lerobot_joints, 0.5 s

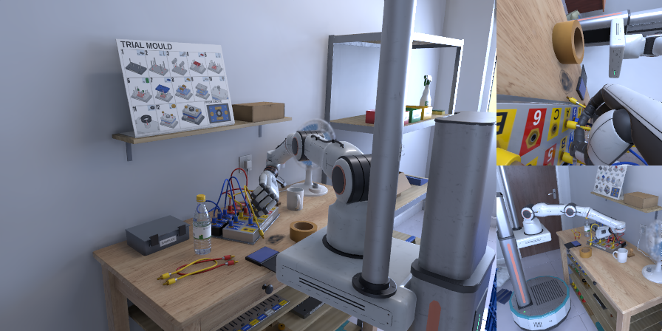R joints 35 81 34 -85 -152 35, 620 -212 69, 32 68 -66, -91 42 0, 0, tips 25 58 153, 26 80 155, 9 64 89, -14 60 80, -31 59 73. Torso joints 554. Base. Camera -329 838 641, 65 -71 -25, -74 -68 0
{"j1.pos": 35.4, "j2.pos": 81.5, "j3.pos": 33.7, "j4.pos": -84.8, "j5.pos": -151.9, "j6.pos": 35.5, "grip.pos": 0, "thumb_x.pos": 25.3, "thumb_y.pos": 57.6, "thumb_z.pos": 152.8, "index_x.pos": 26.0, "index_y.pos": 79.7, "index_z.pos": 155.3, "middle_x.pos": 9.3, "middle_y.pos": 63.6, "middle_z.pos": 88.8, "ring_x.pos": -14.2, "ring_y.pos": 60.0, "ring_z.pos": 79.6, "little_x.pos": -31.3, "little_y.pos": 59.0, "little_z.pos": 72.6, "t1.pos": 553.6, "forward.pos": 0.0, "left.pos": 0.0, "turn_left.pos": 0.0}

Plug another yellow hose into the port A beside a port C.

{"j1.pos": 35.5, "j2.pos": 80.9, "j3.pos": 34.5, "j4.pos": -84.9, "j5.pos": -151.8, "j6.pos": 34.3, "grip.pos": 0, "thumb_x.pos": 29.1, "thumb_y.pos": 83.0, "thumb_z.pos": 135.7, "index_x.pos": 32.1, "index_y.pos": 49.6, "index_z.pos": 136.6, "middle_x.pos": 9.3, "middle_y.pos": 63.6, "middle_z.pos": 88.7, "ring_x.pos": -14.4, "ring_y.pos": 60.4, "ring_z.pos": 79.3, "little_x.pos": -30.2, "little_y.pos": 59.0, "little_z.pos": 72.9, "t1.pos": 554.3, "forward.pos": 0.0, "left.pos": 0.0, "turn_left.pos": 0.0}
